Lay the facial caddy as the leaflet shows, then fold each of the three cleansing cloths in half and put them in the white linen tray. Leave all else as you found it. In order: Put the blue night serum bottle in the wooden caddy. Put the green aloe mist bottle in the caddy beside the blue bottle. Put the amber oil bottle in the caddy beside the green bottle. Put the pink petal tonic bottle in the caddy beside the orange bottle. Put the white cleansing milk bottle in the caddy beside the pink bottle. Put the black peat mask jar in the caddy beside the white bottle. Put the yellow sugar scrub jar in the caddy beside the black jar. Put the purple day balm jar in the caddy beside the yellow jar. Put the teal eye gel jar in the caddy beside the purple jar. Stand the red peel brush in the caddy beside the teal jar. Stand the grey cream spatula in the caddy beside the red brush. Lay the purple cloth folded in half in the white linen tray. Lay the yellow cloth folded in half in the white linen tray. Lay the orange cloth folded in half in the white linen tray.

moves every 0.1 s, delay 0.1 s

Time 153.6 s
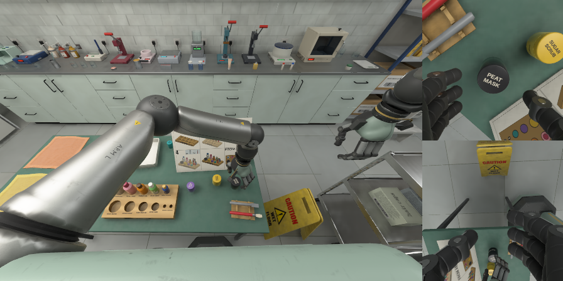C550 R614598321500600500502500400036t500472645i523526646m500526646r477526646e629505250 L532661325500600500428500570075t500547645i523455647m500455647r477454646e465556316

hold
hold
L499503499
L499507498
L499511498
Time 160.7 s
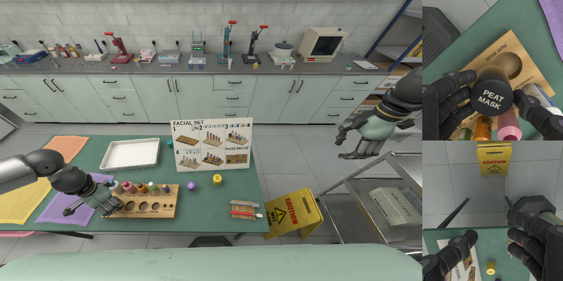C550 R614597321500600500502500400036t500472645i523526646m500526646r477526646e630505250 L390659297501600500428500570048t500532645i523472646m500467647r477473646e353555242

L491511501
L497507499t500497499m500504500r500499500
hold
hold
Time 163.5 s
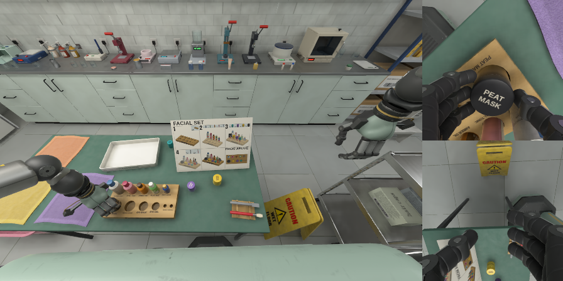C550 R614597321500600500502500400036t500472645i523526646m500526646r477526646e630505250 L386667298503600500428502570048t500533645i523472646m500467647r477472646e353555243

L500505499
L500505499
L500505499m500505499
L501505499t500496499
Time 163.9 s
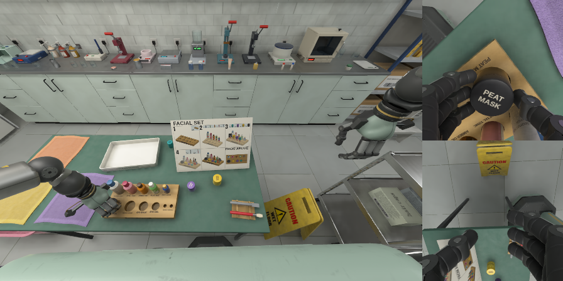C550 R614597321500600500502500400036t500472645i523526646m500526646r477526646e630505250 L386669298503600500428502569048t500533645i523472646m500467647r477472646e353556244

L501504499t500498500m500503500
Lt500501500m500499500
Li500499500r500499500
Lt500501500m500499500
Lt500501500i500498500m500499500r500498500
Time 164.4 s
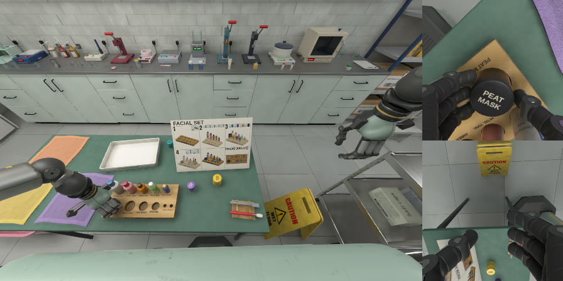C550 R614597321500600500502500400036t500472645i523526646m500526646r477526646e629505250 L386671299503600500428502570050t500533645i523472646m500466647r477472646e353556245

Lt500502500i500498500m500498500r500498500
Lt500506500i500494500m500495500r500494500
L500499499t500508500i500490500m500492500r500490500
Lt500508500i500490500r500489500
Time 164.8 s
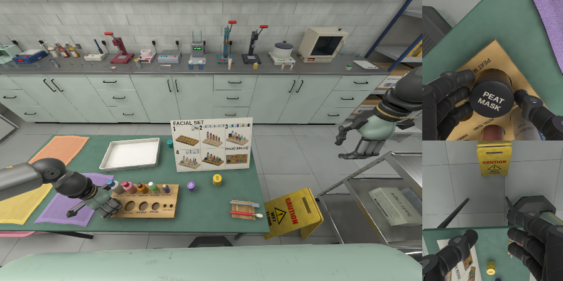C550 R614597321500600500502500400036t500472645i523526646m500526646r477526646e630505250 L386671298503600500428502570059t500538645i523466646m500462647r477466647e353556245

hold
Li500496500m500499499r500496500
hold
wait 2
L500491499
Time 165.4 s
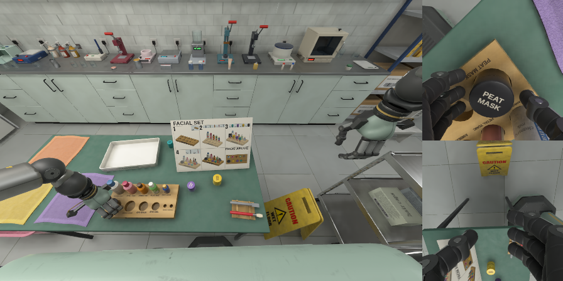C550 R614597321500600500502500400036t500472645i523526646m500526646r477526646e630505250 L386671298503600500428502570067t500543645i523459646m500458646r477459647e353556245

L502483499
L508478497
L515476496
L526483493
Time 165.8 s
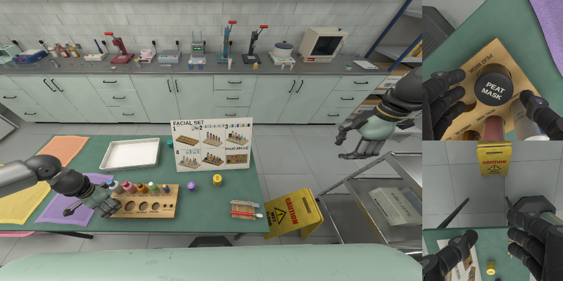C550 R614597321500600500502500400036t500472645i523526646m500526646r477526646e630505250 L387665298503600500428502570067t500543645i523459646m500458646r477459647e353555242

L536492492t500502500i500498500m500499500r500498500
L542497494
L542499497
L543500498e510497542
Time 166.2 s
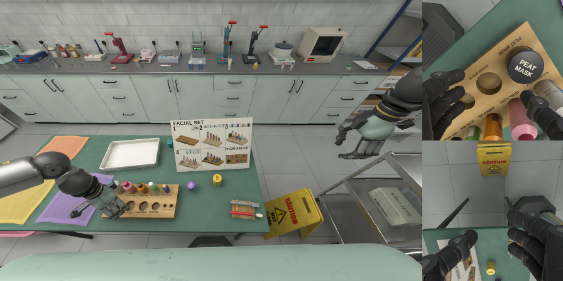C550 R614597321500600500502500400036t500472645i523526646m500526646r477526646e630505250 L401660296503600500428502570069t500544645i523458646m500458646r477458647e354555248

L544500500e512497546
L543499501500500500500
L543499500
L543499501500500500500
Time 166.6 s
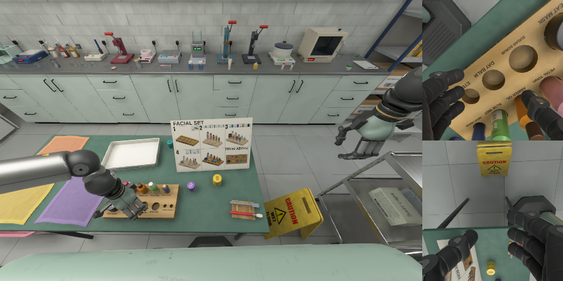C550 R614597321500600500502500400036t500472645i523526646m500526646r477526646e630505250 L422660295503600500428502569069t500545645i523457646m500458646r477457647e361555272

L543499501
L542499501500500500500
L542499502e539502546
L543499501500500501500
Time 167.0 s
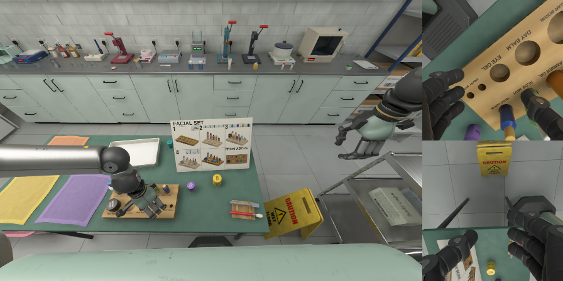C550 R614597321500600500502500400036t500472645i523526646m500526646r477526646e629505250 L439660296502600500428502569069t500545645i523457646m500458646r477457647e371557287

L543499502
L543500504
L541499508
L538499514
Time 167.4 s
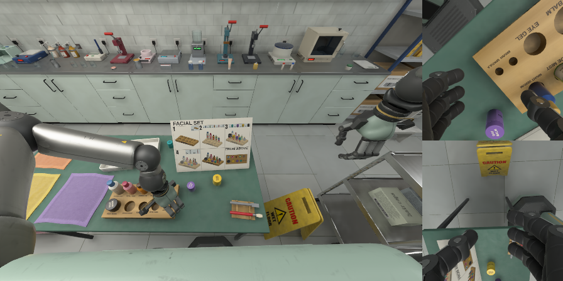C550 R614597321500600500502500400036t500472645i523526646m500526646r477526646e629505250 L458660297501600500428501569069t500545645i523457646m500458646r477457647e390558305

L536499519
L535499523e538496517
L534499524501500500500e536495515
L534499525e534499512
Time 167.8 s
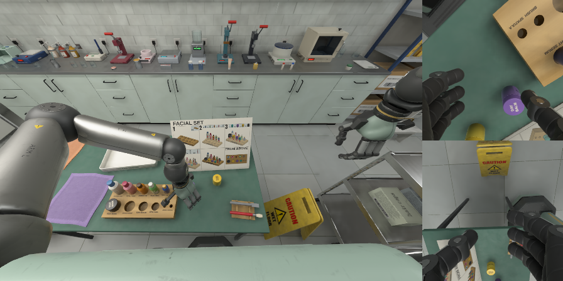C550 R614597321500600500502500400036t500472645i523526646m500526646r477526646e629505250 L476660306501600500428501569070t500545645i523457646m500458646r477457647e411558315

L534499525
L533499525500500500500
L533499525
L532499523
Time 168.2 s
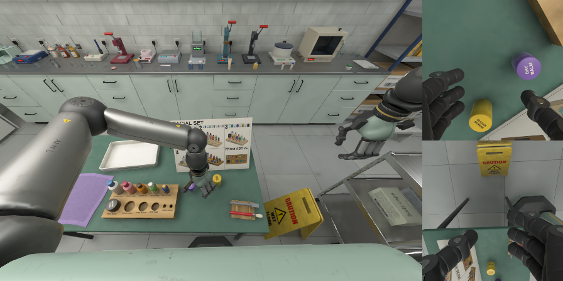C550 R614597321500600500502500400036t500472645i523526646m500526646r477526646e629505250 L490660316500600500428501569070t500545645i523457646m500458646r477457647e422559318

L530499522
L526500519
L522502516
L514505510
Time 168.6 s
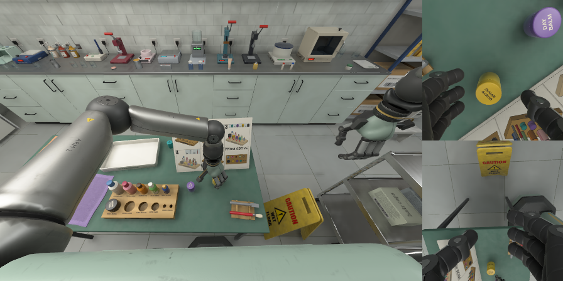C550 R614597321500600500502500400036t500472645i523526646m500526646r477526646e629505249 L503660326500600499428501569070t500545645i523457646m500458646r477457647e435559320

L508507506
L503505503501500500500
hold
hold
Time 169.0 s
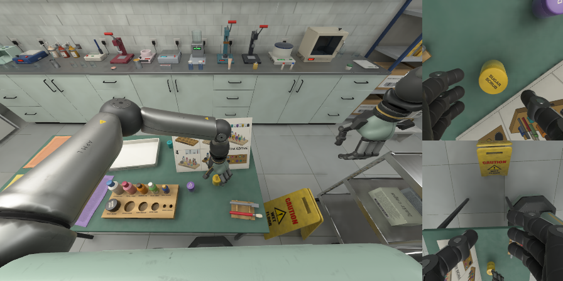C550 R614597321500600500502500400036t500472645i523526646m500526646r477526646e629505249 L508663329500600500428500569070t500545645i523457646m500458646r477457647e441561320

hold
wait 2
L498499499
hold
L498499498
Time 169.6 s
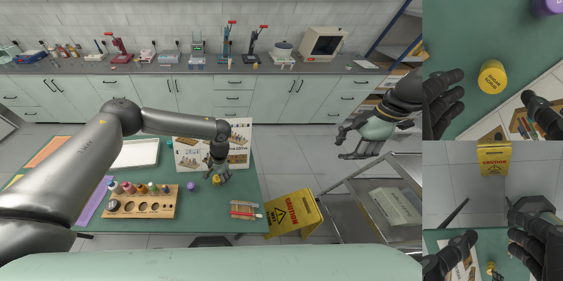C550 R614597321500600500502500400036t500472645i523526646m500526646r477526646e629505249 L508663329500600500428500569070t500545645i523457646m500458646r477457647e441561320

hold
hold
L499504499
L500509499
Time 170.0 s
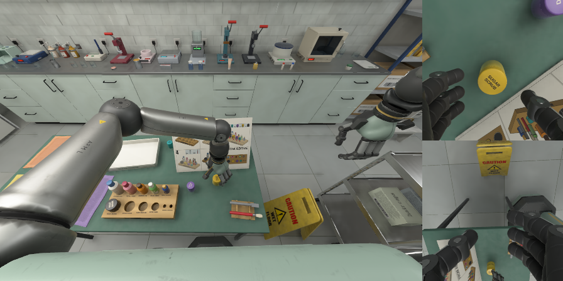C550 R614597321500600500502500400036t500472645i523526646m500526646r477526646e629505249 L508663329500600500428500569070t500545645i523457646m500458646r477457647e440561320

L500513498
L500514498
L500514499
L499513499
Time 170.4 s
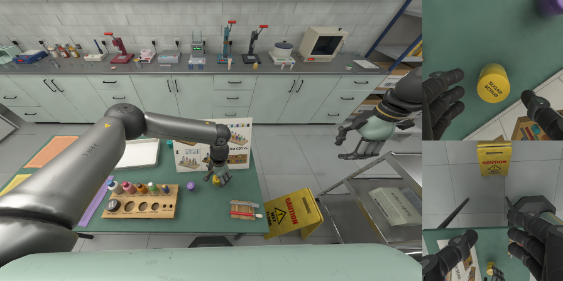C550 R614597321500600500502500400036t500472645i523526646m500526646r477526646e629505249 L508669329500600500428500569070t500545645i523457646m500458646r477457647e441564319

L499510499
L499508499
hold
hold
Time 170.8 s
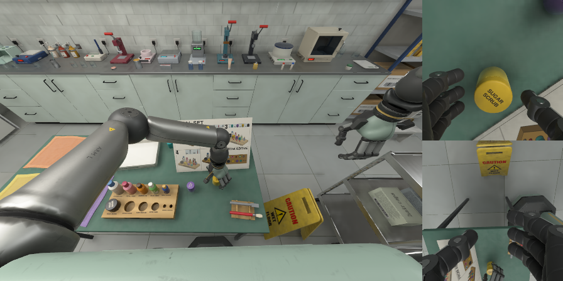C550 R614597321500600500502500400036t500472645i523526646m500526646r477526646e629505249 L508673329500600500428500569070t500545645i523457646m500458646r477457647e442567319

hold
Lt500496500i500504500m500504500r500504500
Lt500493500i500507500m500507500r500507500
Lt500490500i500510500m500510500r500510500
Lt500488500i500511500m500511500r500511500
Lt500499500i500501500m500500501r500501500
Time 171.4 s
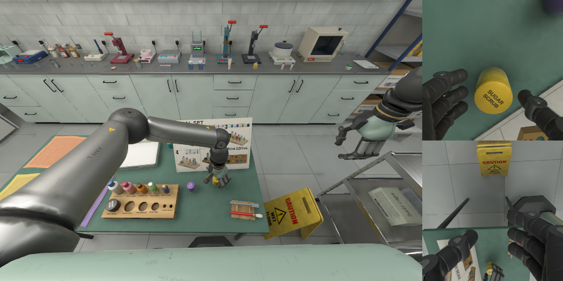C550 R614597321500600500502500400036t500472645i523526646m500526646r477526646e629505249 L508673329500600500428500569058t500539645i523463646m500463646r477463647e442568319

Lt500495499i500502500m500502500r500503500
Lt500498500i500501500m500501500
Lt500495500i500505500m500505500r500505500
Lt500495500m500505500r500505500
Lt500499500i500501500m500501500r500501500
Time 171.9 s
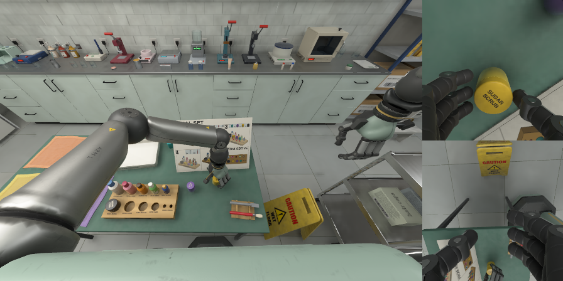C550 R614597321500600500502500400036t500472645i523526646m500526646r477526646e629505249 L508673329500600500428500569046t500533645i523469646m500469647r477469647e442568319

Lt500494498i500502499m500502499r500502499
Lt500488497i500504499m500505499r500505499
Lt500485496i500506499m500507498r500507498
Lt500488497m500508498r500505499
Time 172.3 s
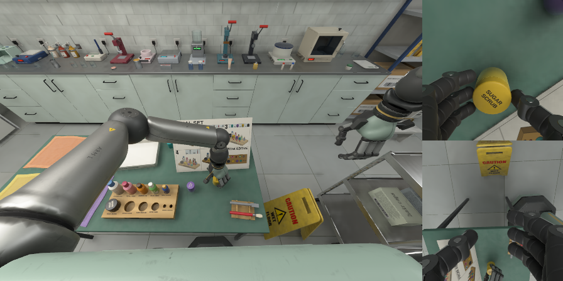C550 R614597321500600500502500400036t500472645i523526646m500526646r477526646e629505249 L508673329500600500428500569041t500529644i523472646m500470646r477473646e442568319

Lt500489497i500505499m500513497r500505499
Lt500491498i500503500m500513498
Lt500493499i500501500m500511499r500502500
Lt500495499m500509499r500500501
